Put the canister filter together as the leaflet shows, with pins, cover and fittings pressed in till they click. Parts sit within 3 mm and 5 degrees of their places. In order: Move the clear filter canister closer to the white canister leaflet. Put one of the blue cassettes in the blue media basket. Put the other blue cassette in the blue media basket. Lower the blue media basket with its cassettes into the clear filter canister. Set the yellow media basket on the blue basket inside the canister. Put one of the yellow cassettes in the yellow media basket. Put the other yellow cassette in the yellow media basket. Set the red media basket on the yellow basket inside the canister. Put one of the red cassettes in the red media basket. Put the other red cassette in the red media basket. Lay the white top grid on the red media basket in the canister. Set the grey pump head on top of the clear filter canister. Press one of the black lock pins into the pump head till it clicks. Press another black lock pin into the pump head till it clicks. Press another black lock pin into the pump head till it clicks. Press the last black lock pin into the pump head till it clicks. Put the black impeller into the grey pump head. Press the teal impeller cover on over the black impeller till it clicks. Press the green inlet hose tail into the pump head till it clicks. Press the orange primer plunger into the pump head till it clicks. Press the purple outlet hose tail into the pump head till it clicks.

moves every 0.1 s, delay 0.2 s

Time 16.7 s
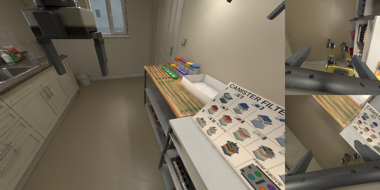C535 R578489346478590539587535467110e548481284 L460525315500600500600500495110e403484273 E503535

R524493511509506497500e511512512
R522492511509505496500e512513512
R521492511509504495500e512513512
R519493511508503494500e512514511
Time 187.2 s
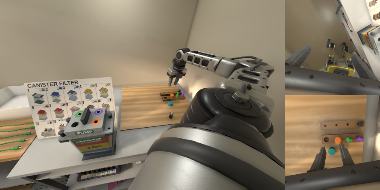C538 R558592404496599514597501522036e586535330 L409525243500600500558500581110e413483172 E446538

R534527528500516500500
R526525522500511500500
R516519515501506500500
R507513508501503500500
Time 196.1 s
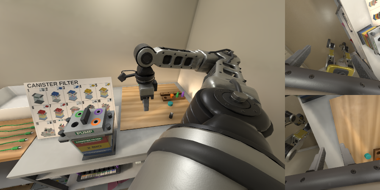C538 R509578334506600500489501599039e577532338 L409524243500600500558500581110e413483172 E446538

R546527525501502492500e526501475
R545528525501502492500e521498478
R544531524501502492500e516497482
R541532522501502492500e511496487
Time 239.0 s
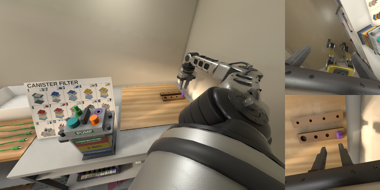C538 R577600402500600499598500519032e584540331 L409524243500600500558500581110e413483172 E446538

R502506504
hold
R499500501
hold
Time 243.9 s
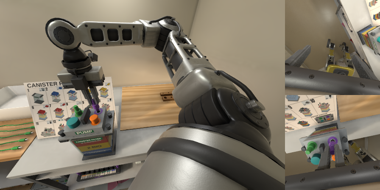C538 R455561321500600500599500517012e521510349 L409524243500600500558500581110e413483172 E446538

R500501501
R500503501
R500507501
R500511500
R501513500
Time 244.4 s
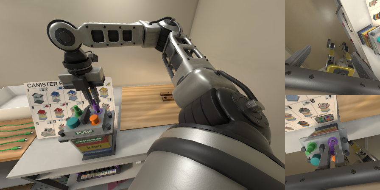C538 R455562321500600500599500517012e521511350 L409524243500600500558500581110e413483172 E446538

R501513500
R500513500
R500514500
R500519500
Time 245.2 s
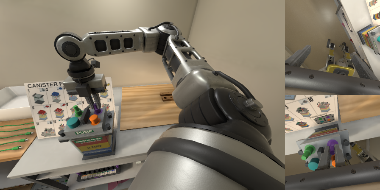C538 R454567321498600501599501517013e520513351 L409524243500600500558500581110e412483173 E446538

hold
hold
R500511500
R500503500499499498512
R500501500
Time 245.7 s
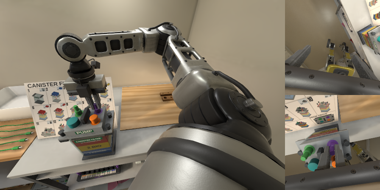C538 R454568321499600501599501517013e520513351 L409524243500600500558500581110e413483173 E446538

R500499500500500500500
hold
R500498500
R500495501
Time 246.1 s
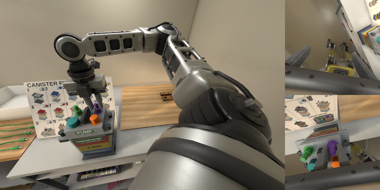C538 R455567321500600500599500517025e521513350 L409524243500600500558500581110e413483172 E446538

R500490500
R500481499
R499474496e499486496
R499471487e495481493
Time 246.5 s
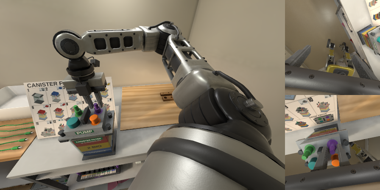C538 R455564321500600500599500517025e521512350 L409524243500600500558500581110e413483172 E446538

R499470476500500500526
R500472464
R500477457
R500484460
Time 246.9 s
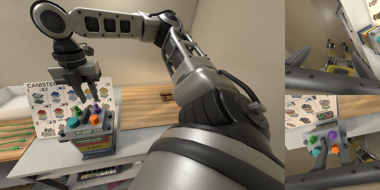C538 R455551313499600500599501517051e517503346 L409524243500600500558500581110e413483172 E446538

R500490467
R500496477
R500501486
hold
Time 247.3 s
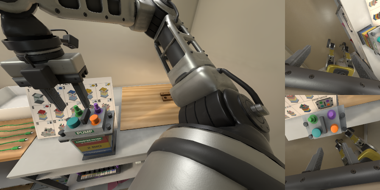C538 R455545297500600500599500517051e510498342 L409524243500600500558500581110e413483172 E446538

hold
R500500500
hold
hold
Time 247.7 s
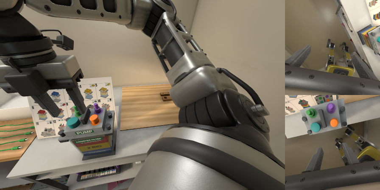C538 R455545295500600500599500517051e509498341 L409524243500600500558500581110e413483172 E446538

hold
hold
hold
hold
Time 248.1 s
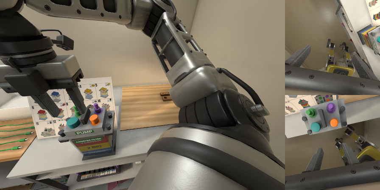C538 R455545294500600500599500517051e509498341 L409524243500600500558500581110e413483172 E446538

hold
hold
hold
hold
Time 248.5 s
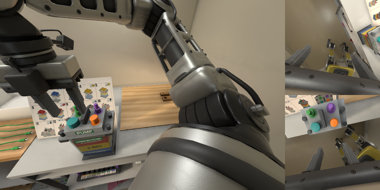C538 R455545294500600500599500517051e509498341 L409524243500600500558500581110e413483172 E446538

done
